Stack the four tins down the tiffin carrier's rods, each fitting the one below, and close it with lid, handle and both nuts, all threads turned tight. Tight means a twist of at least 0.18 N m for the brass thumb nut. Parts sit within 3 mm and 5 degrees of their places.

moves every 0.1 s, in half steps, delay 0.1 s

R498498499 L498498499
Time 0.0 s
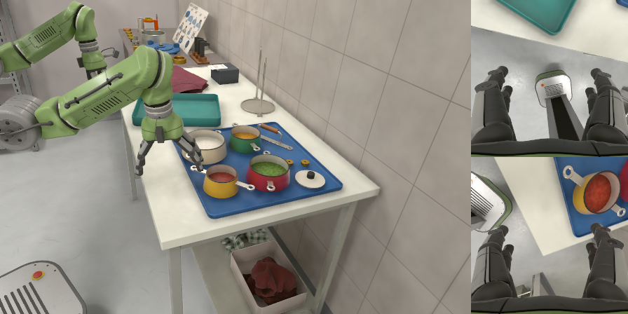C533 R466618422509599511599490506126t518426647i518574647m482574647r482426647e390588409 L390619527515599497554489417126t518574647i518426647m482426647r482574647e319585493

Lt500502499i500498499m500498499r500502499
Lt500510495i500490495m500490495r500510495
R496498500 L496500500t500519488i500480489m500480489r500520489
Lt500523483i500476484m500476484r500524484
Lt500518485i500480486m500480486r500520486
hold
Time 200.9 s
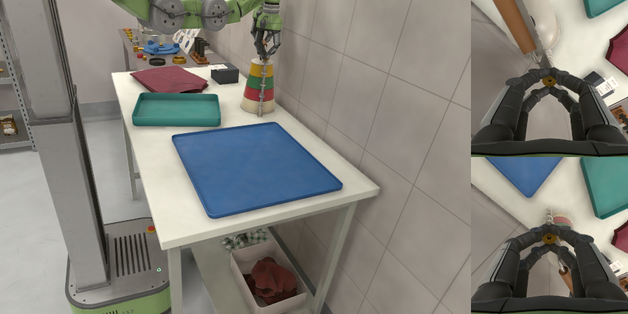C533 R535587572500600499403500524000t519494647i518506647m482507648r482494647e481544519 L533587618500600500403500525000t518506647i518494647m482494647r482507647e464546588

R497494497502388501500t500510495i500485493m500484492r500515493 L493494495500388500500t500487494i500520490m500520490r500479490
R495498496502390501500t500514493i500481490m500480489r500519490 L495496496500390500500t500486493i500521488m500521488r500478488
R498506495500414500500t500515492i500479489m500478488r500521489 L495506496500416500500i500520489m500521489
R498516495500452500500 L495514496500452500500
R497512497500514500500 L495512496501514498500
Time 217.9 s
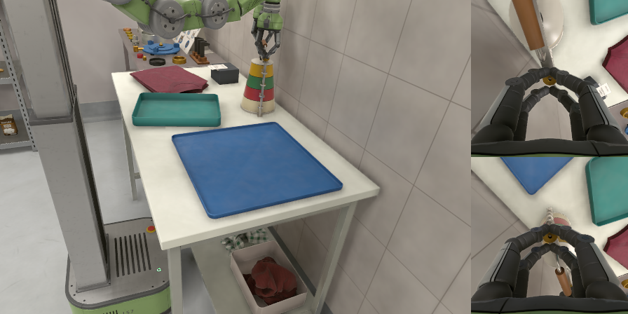C533 R535587572500600500401500515000t519495647i518506647m482506647r482495647e481543519 L533587617500600500401500516000t518506647i518494647m482494647r482506648e466550589

R495498496500390500500t500510495i500486493m500484492r500515493 L493496495500390500500t500487494i500518491m500519491r500481490
R495508496500414500500t500511495i500484492m500482491r500516492 L493506495500414500500t500487493i500519490m500520490r500480489
R497514497500452500500t500513494i500482491m500481490r500518490 L494512498501452498500t500487493
R498512495500516500500t500514493i500480489m500479488r500520489 L495510496501514498500i500518490m500519490
R498508495500570500500 L495506496500570500500t500486493i500520489m500521489r500479489
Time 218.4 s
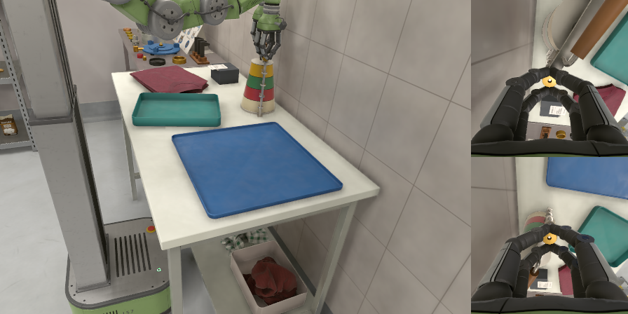C533 R535588571500600500412500453000t519497646i518504646m482506647r482495646e480541519 L533588617501600500412501453000t519505646i518495647m482495647r482505647e465551589

R499506497500598500500i500482491m500479489 L495506496499600502500r500478488
R499506497500606500500t499512494 L497504497499606502500
R498504495500608500500 L495504496500606500500
R498504495500600500500 L495504496500600500500
R499504497500566500500 L495504496500566500500
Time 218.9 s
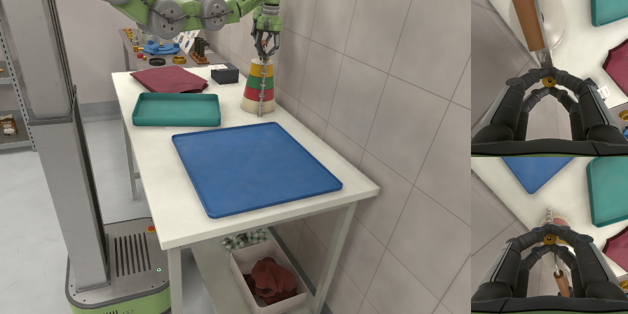C533 R535588572500600500407500538000t519497646i518504646m482506647r482495646e481545519 L533588617501600500408501539000t519505646i518495647m482495647r482505647e465551589

hold
R498504495
Ri500482490
hold
R498504495499500502500 L495502496501500503500r500479488
R498496495499486502500t500507496i500488494m500485492r500513493 L495496496501486503500t500491495i500514492m500514492r500485492
